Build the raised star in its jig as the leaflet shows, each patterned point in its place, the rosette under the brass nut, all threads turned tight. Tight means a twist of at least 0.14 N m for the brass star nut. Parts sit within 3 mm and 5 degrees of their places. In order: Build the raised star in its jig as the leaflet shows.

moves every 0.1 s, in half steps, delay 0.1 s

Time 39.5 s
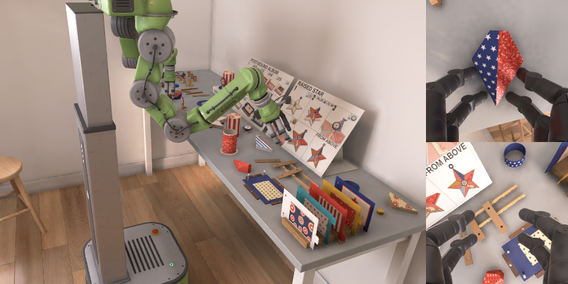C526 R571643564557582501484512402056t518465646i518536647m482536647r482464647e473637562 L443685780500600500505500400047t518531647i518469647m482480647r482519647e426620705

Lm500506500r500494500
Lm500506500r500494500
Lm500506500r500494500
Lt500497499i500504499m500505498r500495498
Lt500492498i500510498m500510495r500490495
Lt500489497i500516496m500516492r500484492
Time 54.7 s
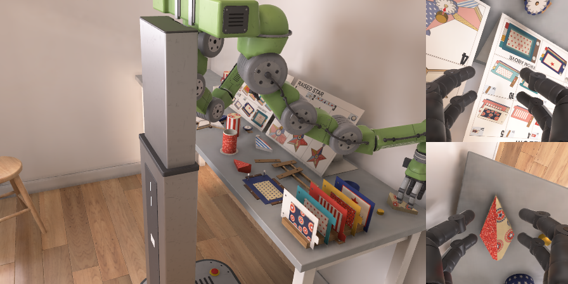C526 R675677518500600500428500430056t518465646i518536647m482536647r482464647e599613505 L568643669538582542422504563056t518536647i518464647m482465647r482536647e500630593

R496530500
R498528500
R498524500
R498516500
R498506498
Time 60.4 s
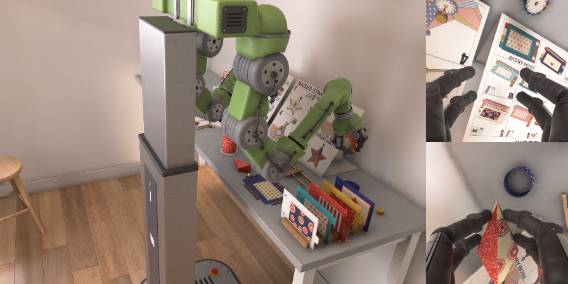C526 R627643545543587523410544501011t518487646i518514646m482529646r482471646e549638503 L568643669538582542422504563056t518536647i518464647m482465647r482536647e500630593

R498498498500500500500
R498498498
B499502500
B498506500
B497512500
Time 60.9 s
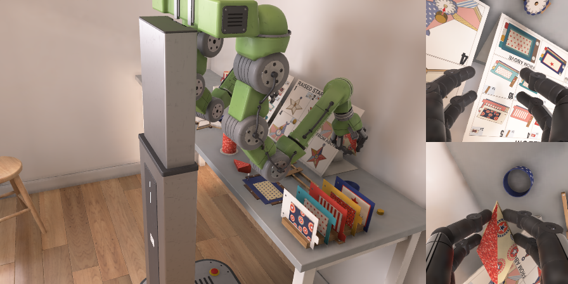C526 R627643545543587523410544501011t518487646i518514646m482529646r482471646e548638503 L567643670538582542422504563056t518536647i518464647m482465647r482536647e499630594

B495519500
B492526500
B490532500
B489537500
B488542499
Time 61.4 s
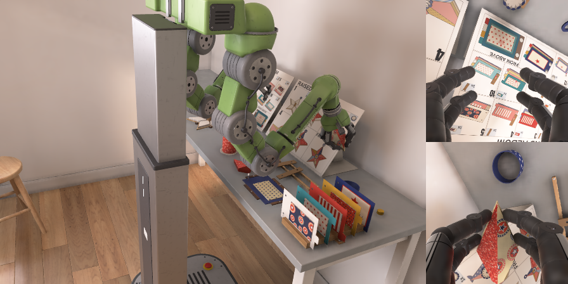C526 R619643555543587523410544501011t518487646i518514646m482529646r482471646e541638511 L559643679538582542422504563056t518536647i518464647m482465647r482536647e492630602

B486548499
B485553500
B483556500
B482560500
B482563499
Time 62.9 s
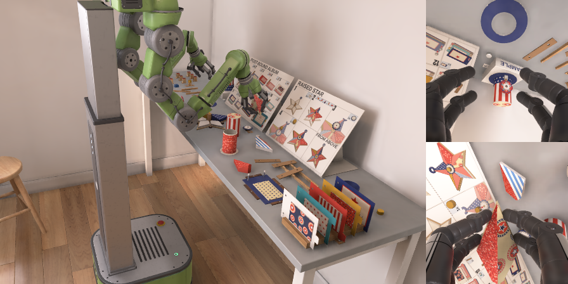C526 R552643632543587523410544501011t518487646i518514646m482529646r482471646e476638587 L493643757538582542422504563056t518536647i518464647m482465647r482536647e427630678

Rt500509496i500488496m500486497 B484554500
B485550500
B487545499
B489540499
B490534500
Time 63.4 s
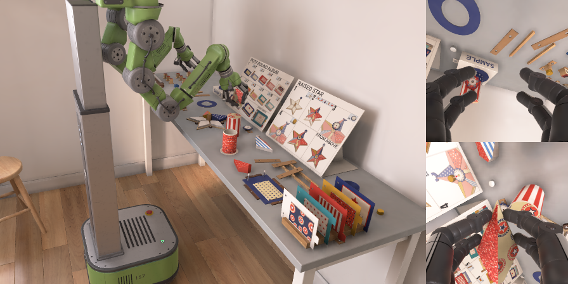C526 R532643655543587523410544501011t518488646i518514646m482529646r482471646e454638613 L474643780538582542423504563056t518536647i518464647m482465647r482536647e406630703

B491528500
B493522500
B496515500
B498509500
hold
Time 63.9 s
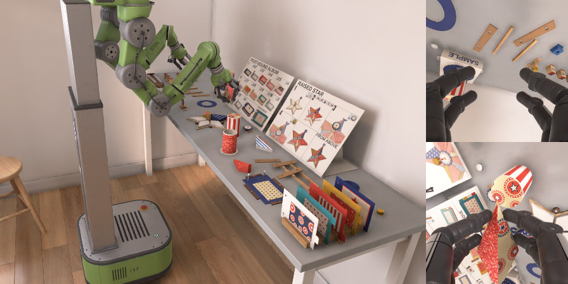C526 R525643663543587523410544501011t518488646i518514646m482529646r482471646e447638621 L466643788538582542423504563056t518536647i518464647m482465647r482536647e399630711

hold
hold
hold
hold
hold
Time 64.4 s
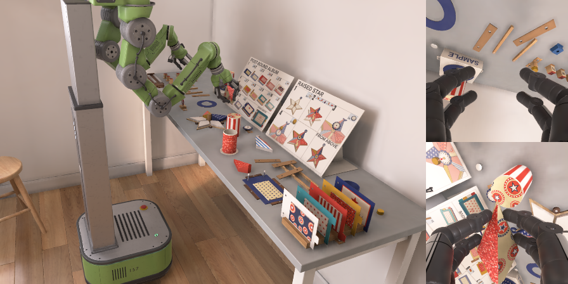C526 R526643663543587523410544501011t518488646i518514646m482529646r482471646e447638621 L467643788538582542423504563056t518536647i518464647m482465647r482536647e398630712

hold
hold
hold
R492498503500502504500
R483498509501506508500
R458504523502518522500
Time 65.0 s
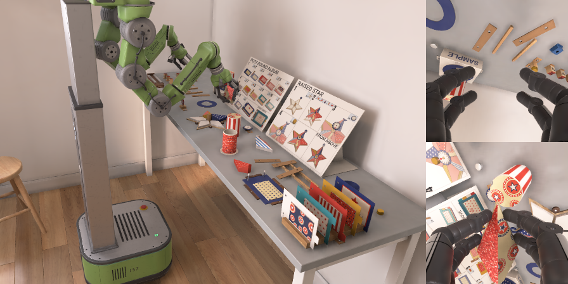C526 R525643663542588523410543502011t518488646i518514646m482529646r482471646e447638622 L467643788538582542423504563056t518536647i518464647m482465647r482536647e398630712

R431516536503530536500
R405540546500540546500
R391568547494548549500
R396592536489548541500
R414604523486540531500
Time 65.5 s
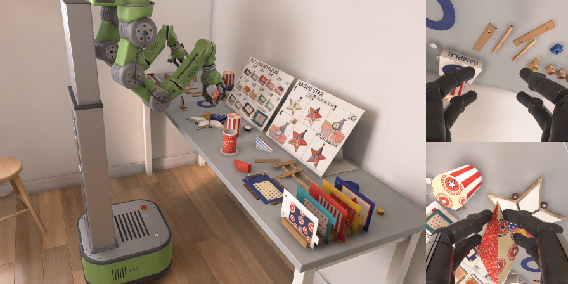C526 R505652672518598513405514529011t518488646i518514646m482529646r482471646e444633624 L467643788538582542423504563056t518536647i518464647m482465647r482536647e398630712

R445600512486526523500
R472584506489512515500i500487495
R490554501495504508500
R496528498
hold
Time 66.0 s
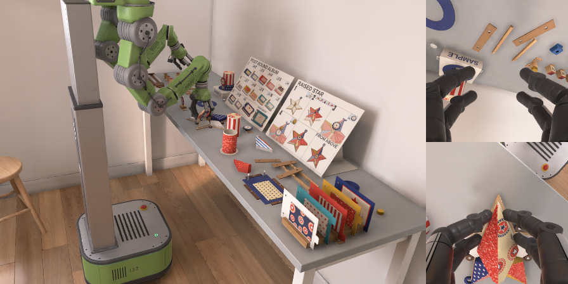C526 R492675676501600499412501548011t518488646i518514646m482529646r482471646e441639624 L467643788538582542423504563056t518536647i518464647m482465647r482536647e398630712

hold
hold
R500500498
hold
hold
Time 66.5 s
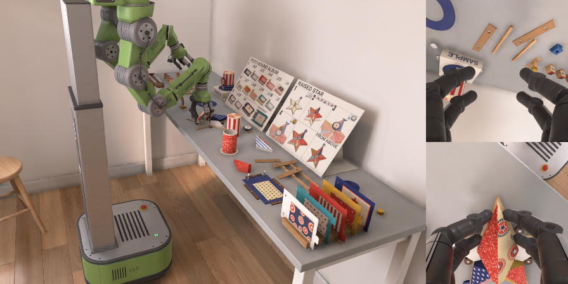C526 R492676676501600500412501548011t518488646i518514646m482529646r482471646e441640624 L467643788538582542423504563056t518536647i518464647m482465647r482536647e398630712

hold
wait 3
R500500496
hold
hold
hold
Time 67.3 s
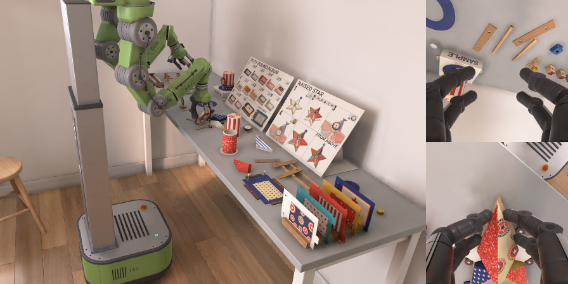C526 R492676675501600500412501548011t518488646i518514646m482529646r482471646e441640624 L467643788538582542423504563056t518536647i518464647m482465647r482536647e398630712

R498502502
R500508504
R500514506
R502516506
R500516504
R500514502
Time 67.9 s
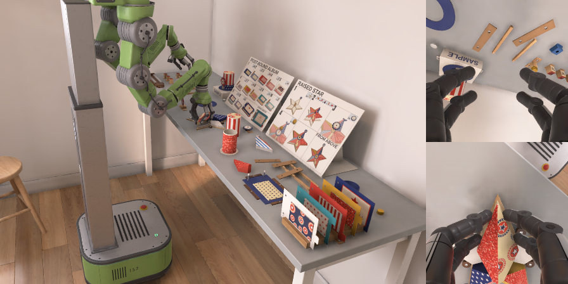C526 R492679677501600500412501548011t518488646i518514646m482529646r482471646e441641624 L467643788538582542423504563056t518536647i518464647m482465647r482536647e398630712

R500510498
R500508498
R498508498
R498510498
R498510498
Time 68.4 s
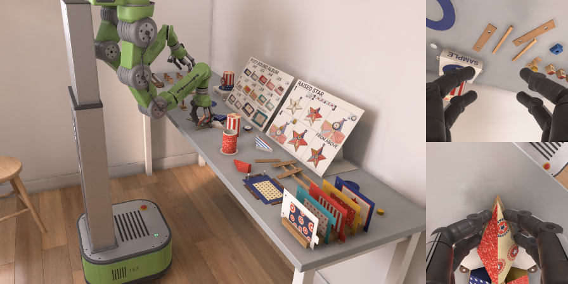C526 R492682677501600500412501548011t518487646i518514646m482529646r482471646e441643624 L467643788538582542423504563056t518536647i518464647m482465647r482536647e398630712

R498510498
R500510498
hold
R498508498
hold
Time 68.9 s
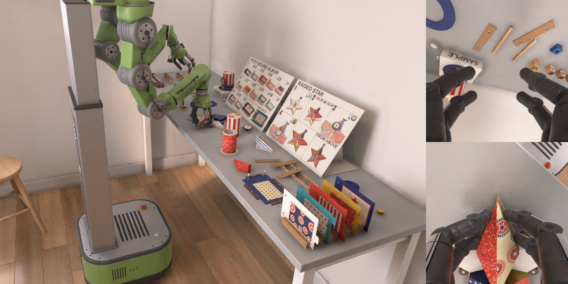C526 R492683677501600501412501548011t518487646i518514646m482529646r482471646e441643623 L466643788538582542423504563056t518536647i518464647m482465647r482536647e398630712

R498506498
hold
hold
R498498498
R498496500
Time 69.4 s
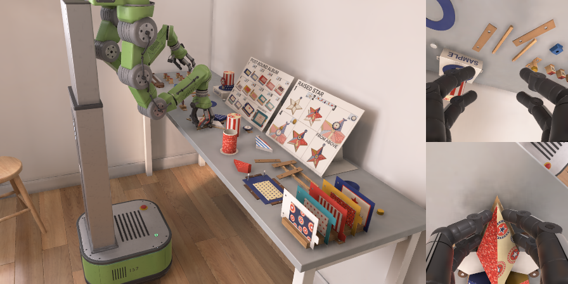C526 R492684677501600500412501548009t518488645i518513646m482528646r482472646e441643624 L467643788538582542423504563056t518536647i518464647m482465647r482536647e398630712

hold
R498496500
R498498500496500500500
R498498500492500501500
R498498502492500499500
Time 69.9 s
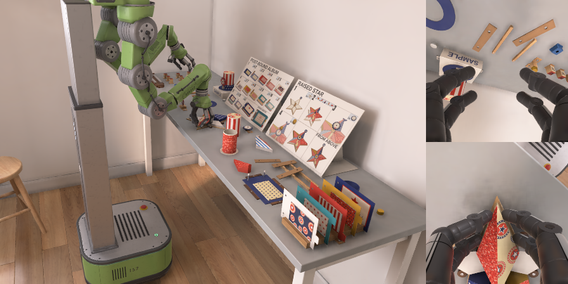C526 R492684677500600498412501548009t518488645i518513646m482528646r482472646e441643624 L467643788538582542423504563056t518536647i518464647m482465647r482536647e398630712

R498500502492500499500
R500500500492500501500
R500500500492500501500
hold
R500502498
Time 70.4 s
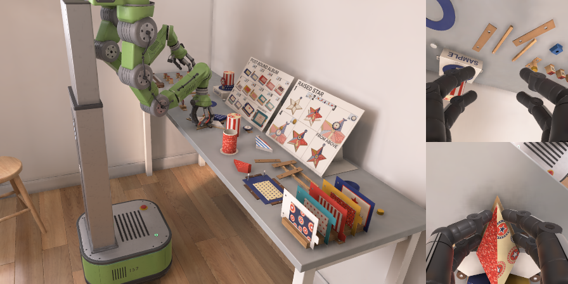C526 R492683678501600491413505548009t518488645i518513646m482528646r482472646e443641627 L467643788538582542423504563056t518536647i518464647m482465647r482536647e398630712

hold
hold
Rt500504499i500494498m500493499r500507499
R500500498t500499500i500499500m500499500r500501500
Ri500501500m500501500r500499500
Rt500499500i500502500m500502500r500499500
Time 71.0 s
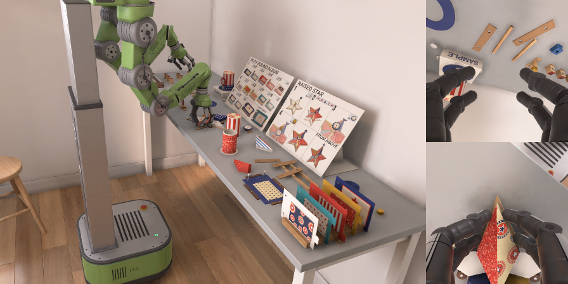C526 R492683678500600491412505548012t518486646i518514646m482529646r482470646e443641627 L467643788538582542423504563056t518536647i518464647m482465647r482536647e398630712

R498498498t500499500i500502500m500502500r500498500
R498496498t500498500i500503500m500503500r500498500
R498494498t500486500i500513500m500510500r500491500
R498492498t500480500i500519500m500515500r500486500
R498490498i500517500r500489500
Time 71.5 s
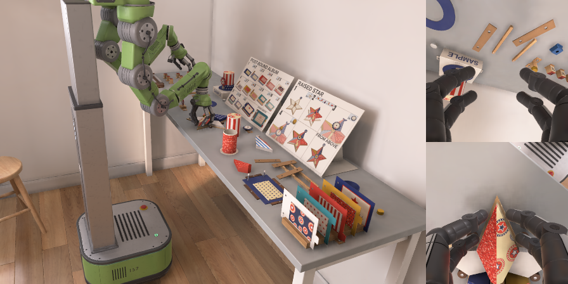C526 R492682678501600490412505548036t518474646i518525646m482538646r482462646e443641627 L467643788538582542423504563056t518536647i518464647m482465647r482536647e398630712

R500488498t500491500m500506500r500495500
R500484500m500499500r500501500
R500478500i500502500m500496500r500503500
R504454498504504498500m500495500r500504500
R511428493511510491500m500495500r500504500
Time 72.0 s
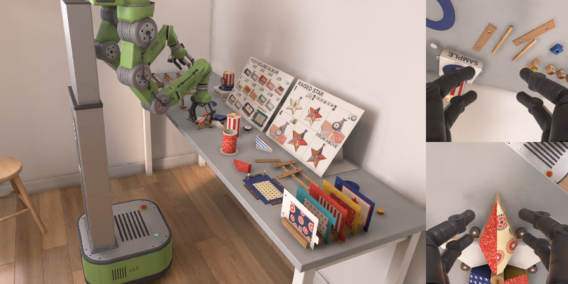C526 R492678678501600491413505548055t518465646i518535646m482542646r482459646e444639628 L467643788538582542423504563056t518536647i518464647m482465647r482536647e398630712

R531406488528524478500t500499500m500495500r500504500
R553396482544540467500r500504500
R582400470555556460500
R601416460561570459500
R612444449554576470500
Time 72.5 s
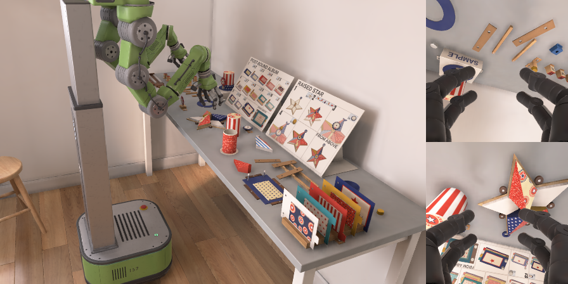C526 R507653674529594521436503577056t518464646i518536646m482537646r482464646e442641623 L466643788538582542423504563056t518536647i518464647m482465647r482536647e398630712

R616470441545578484500
R617488431536578497500
R614500421531578506500
R613516409523578514500
R611536401518578525500
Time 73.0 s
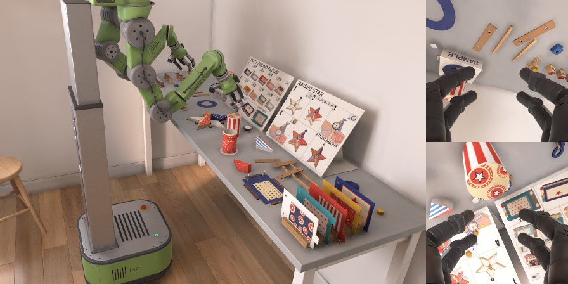C526 R539648656552583522501474596056t518464646i518536646m482536646r482464646e449644621 L467643788538582542423504563056t518536647i518464647m482465647r482536647e398630712

R606566391511580543500
R598588388505578560500
R582592397499568566500
R562580417497552562500
R534554445497534542500
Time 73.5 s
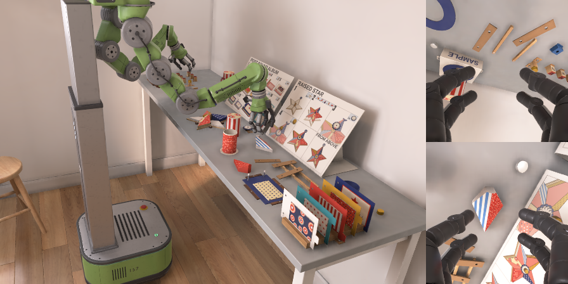C526 R565670627510599502573491568056t518464646i518536646m482536646r482464646e484629619 L467643788538582542423504563056t518536647i518464647m482465647r482536647e398630712

R512526471498518522500
R497510490
R494500498498500502500
hold
hold
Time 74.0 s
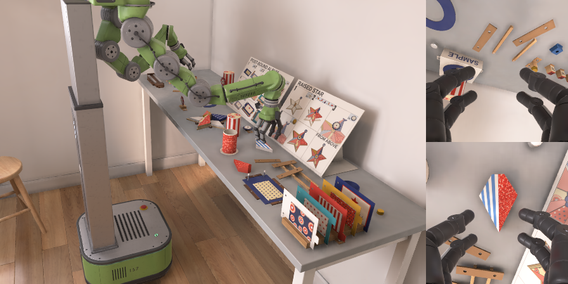C526 R566673623500600500579500562056t518464646i518536646m482536646r482464646e490624618 L466643788538582542423504563056t518536647i518464647m482465647r482536647e398630712

hold
hold
R498498502
hold
hold
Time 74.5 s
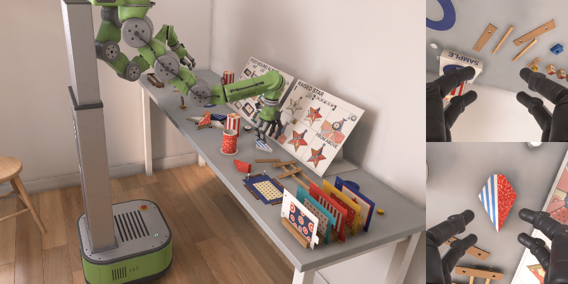C526 R567674624500600500579500562056t518464646i518536646m482536646r482464646e490623618 L467643788538582542423504563056t518536647i518464647m482465647r482536647e398630712

hold
R500504500
R500510500
R500518498500502500500
R500524498
R500530500
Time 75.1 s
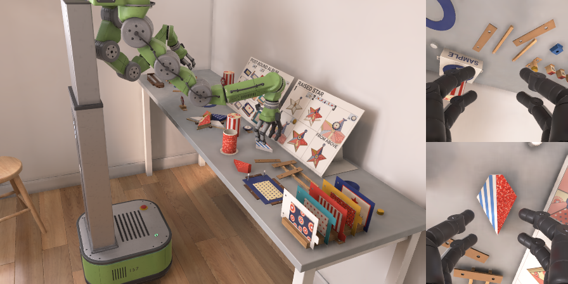C526 R567677624500600500579501561056t518464646i518536646m482536646r482464646e490623618 L467643788538582542423504563056t518536647i518464647m482465647r482536647e398630712

R500532500
R498530500
R498522500502500498500
R496512500
R496504498
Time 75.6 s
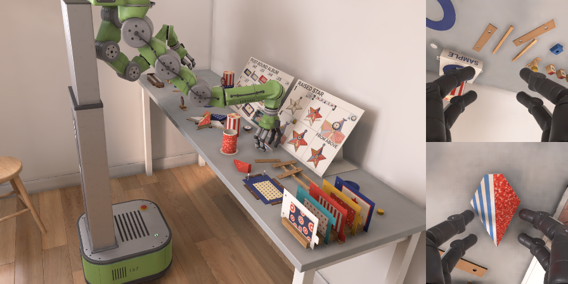C526 R567685624500600500579500561056t518464646i518536646m482536646r482464646e490624618 L467643788538582542423504563056t518536647i518464647m482465647r482536647e398630712

R498500498
hold
R498498500
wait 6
Rt500504500i500495500m500495500r500505500
hold
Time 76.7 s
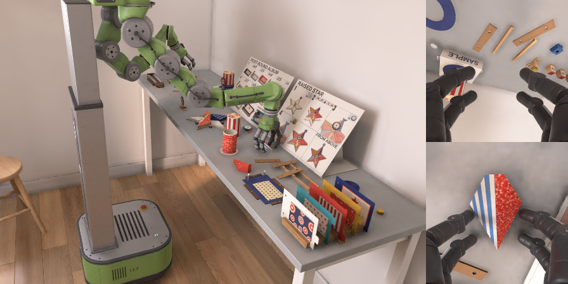C526 R567685624500600500579500561056t518464646i518536646m482536646r482464646e490624618 L467643788538582542423504563056t518536647i518464647m482465647r482536647e398630712

Rt500504500
Rt500504500i500495500m500495500r500505500
Rt500504500i500495500m500495500r500505500
Rt500499500i500501500
Ri500501500m500495500r500504500
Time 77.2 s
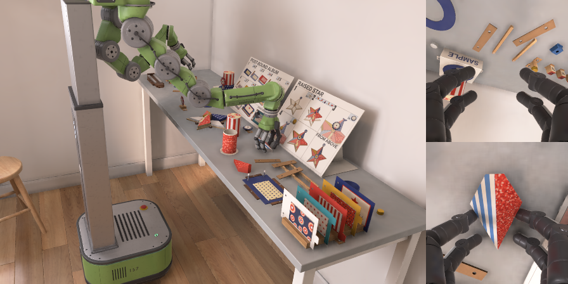C526 R567685624500600500579499561046t518469646i518531647m482529646r482472646e490624618 L467643788538582542423504563056t518536647i518464647m482465647r482536647e398630712

Rm500496500r500504500
Rm500496500r500504500
Rm500496500r500504500
Rm500496500r500504500
Rm500496500r500504500
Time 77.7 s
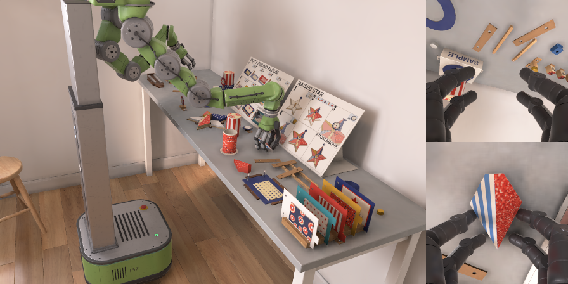C526 R567685624500600500579500561049t518467646i518532647m482522646r482478646e490624618 L467643788538582542423504563056t518536647i518464647m482465647r482536647e398630712

Rm500496500r500504500
Rm500496500r500504500
Rm500496500r500504500
Rm500496500r500504500
Rm500496500r500504500
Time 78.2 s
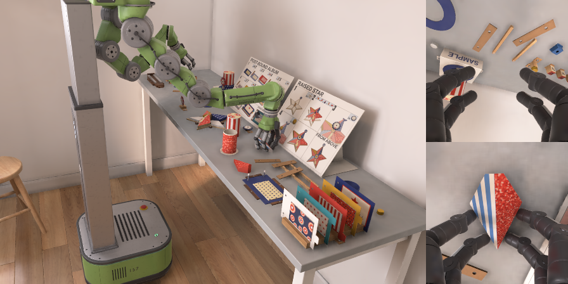C526 R567685624500600500579500561049t518467646i518532647m482517646r482483646e490624618 L467643788538582542423504563056t518536647i518464647m482465647r482536647e398630712

Rm500496500r500504500
Rm500496500r500504500
Rt500502500i500496499m500497499r500503499
Rt500506499i500490498m500492497r500508497
Rt500509499i500486497m500488495r500512495
R498496500t500508498m500488495r500512495
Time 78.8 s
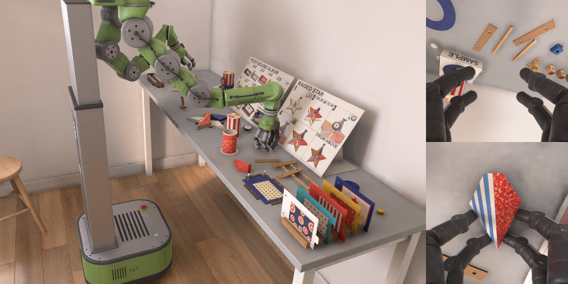C526 R567685624500600500579500561044t518469646i518529646m482514646r482486646e490624618 L467643788538582542423504563056t518536647i518464647m482465647r482536647e398630712

R498492500t500508498r500512495
R498486500r500512495
R496482498m500488495
R498474498i500488497r500513495
R498466500t500508498
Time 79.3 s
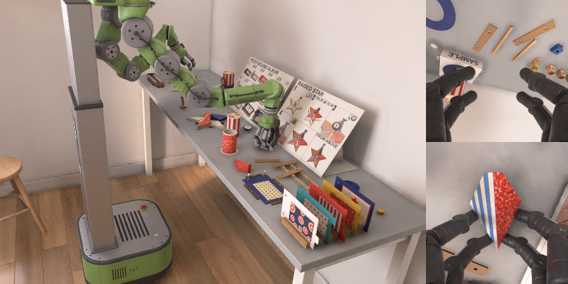C526 R567682624500600500579500561042t518470646i518528646m482513646r482487646e490624618 L467643788538582542423504563056t518536647i518464647m482465647r482536647e398630712

R498464500i500487497
R498470500m500487495
R498476500
R498484500
hold
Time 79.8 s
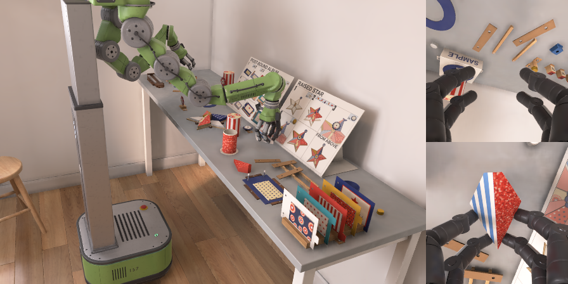C526 R567675624501600500579499561042t518470646i518528646m482513646r482487646e490623618 L467643788538582542423504563056t518536647i518464647m482465647r482536647e398630712

R498496500
hold
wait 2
R496492504500496496500
R493480511499490490500
R482454529500474474500
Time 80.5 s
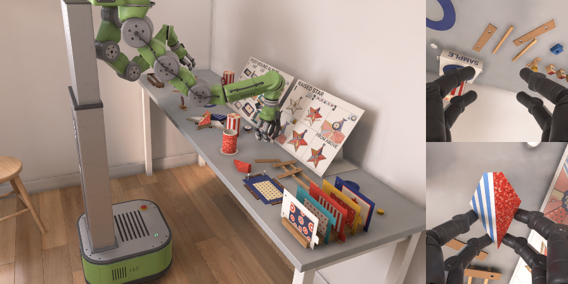C526 R567673625504600500577497564042t518470646i518528646m482513646r482487646e489625618 L467643788538582542423504563056t518536647i518464647m482465647r482536647e398630712

R472428552501456456500
R458406574495436442500
R447394586491422435500
R441400593485416441500
R441414593478416452500
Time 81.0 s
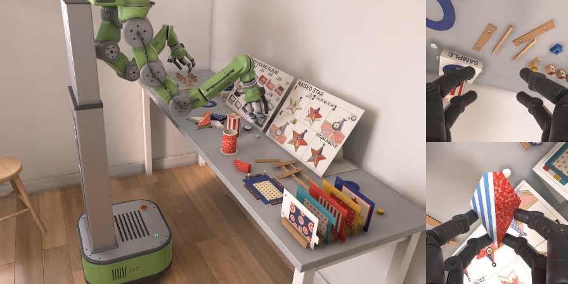C526 R557649644548587511520476595042t518470646i518528646m482513646r482487646e465639622 L466643788538582542422504563056t518536647i518464647m482465647r482536647e398630712

R441442589471416468500
R438470585466418479500
R436488581465420485500
R432494578465420485500
R427496572465420485500
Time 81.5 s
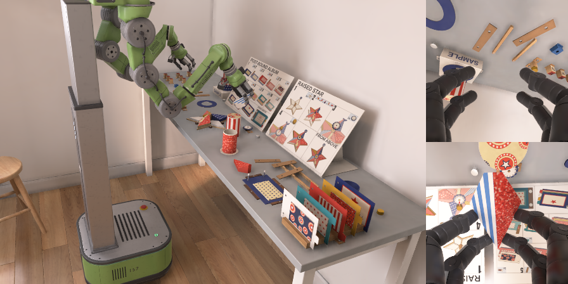C526 R542641665553581524453504588042t518470646i518528646m482513646r482487646e457640625 L467643788538582542423504563056t518536647i518464647m482465647r482536647e398630712

R423500568465420485500
R423500562467420483500
R422500558468420480500
R422500554468420478500
R420498550468418478500
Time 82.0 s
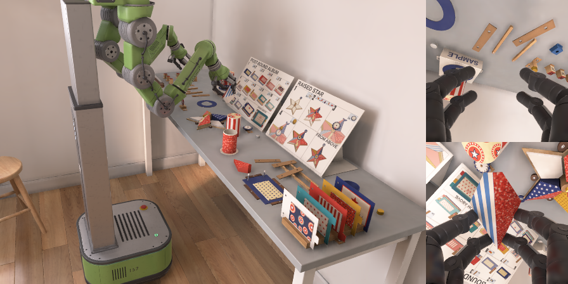C526 R522641682546582534412537529042t518470646i518528646m482513646r482487646e449641626 L467643788538582542423504563056t518536647i518464647m482465647r482536647e398630712

R417498545470418478500
R417500541468418480500e482500503
R419510536463418487500
R418524534454416498500
R420550530444416508500
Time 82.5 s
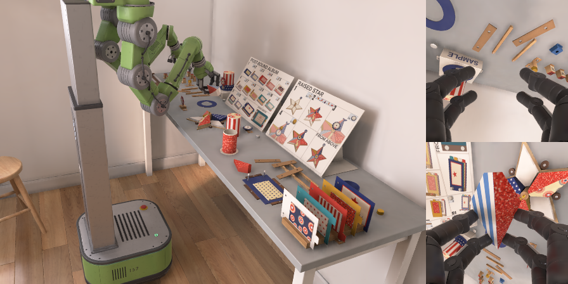C526 R500642694532588536428547450042t518470646i518528646m482513646r482487646e443640627 L467643788538582542423504563056t518536647i518464647m482465647r482536647e398630712

R424576528439418517500
R433596521445428520500
R449604514455444520500
R468600504471464514500t500509498m500488495
R484582499487482509500
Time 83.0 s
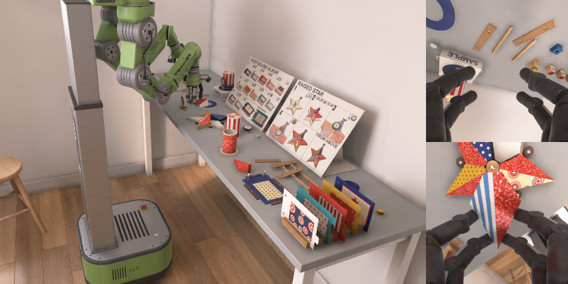C526 R482666699504600501473502404042t518470646i518528646m482513646r482487646e444631635 L467643788538582542423504563056t518536647i518464647m482465647r482536647e398630712

R494554496
R498528498502498500500
hold
hold
hold
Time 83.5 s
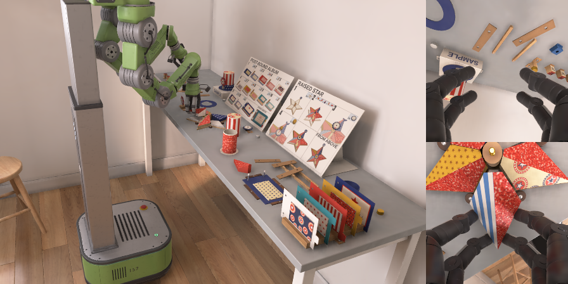C526 R481676699502600498478499402042t518470646i518528646m482513646r482487646e444635636 L467643788538582542423504563056t518536647i518464647m482465647r482536647e398630712

R500500498
hold
R502504496
R504508496
R508514495
R508518497502500500500
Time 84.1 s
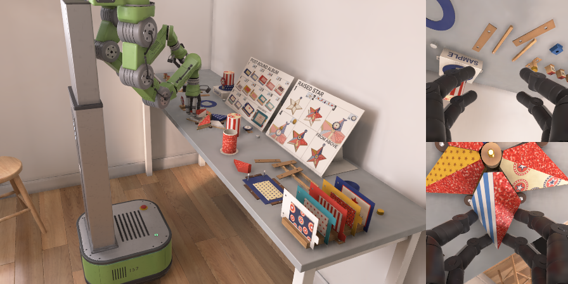C526 R482677699502600498478499402042t518470646i518528646m482513646r482487646e444636636 L467643788538582542423504563056t518536647i518464647m482465647r482536647e398630712

R506518496
R502514498
R500510498
R498510498
R500508498
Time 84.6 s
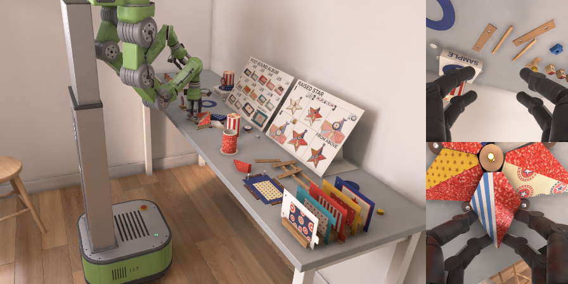C526 R483682699502600499478499402042t518470646i518528646m482513646r482487646e444638635 L467643788538582542423504563056t518536647i518464647m482465647r482536647e398630712

R498508498
R498508496
R500508496
R500508496
hold
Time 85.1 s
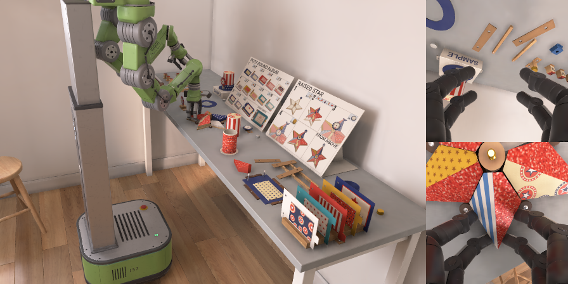C526 R483684699502600499478500402042t518470646i518528646m482513646r482487646e443638634 L467643788538582542423504563056t518536647i518464647m482465647r482536647e398630712

R498502498i500487496m500489496r500512495
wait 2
Rt500504499i500493498m500494498r500506498
R498500498t500499500i500500501m500499500r500500501
Ri500501500m500501500r500499500
R498498498t500499500i500501500m500501500r500499500
Rt500498500i500502500m500502500r500498500
R500498498t500497500i500502500m500503500r500497500
R500496498t500491500i500508500m500513500r500487500
R500492498t500493500i500509500m500519500r500481500
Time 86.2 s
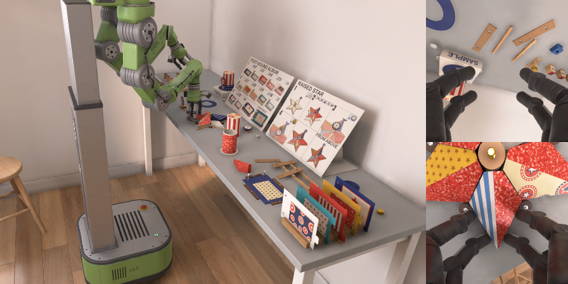C526 R483684699502600499478499402049t518466646i518531646m482517646r482483646e443638634 L467643788538582542423504563056t518536647i518464647m482465647r482536647e398630712

R498488498t500496500i500506500m500517500r500483500
R498486498t500501500i500501500
R500484498t500503500i500498500
R500478498r500498500
R504454496504500498500
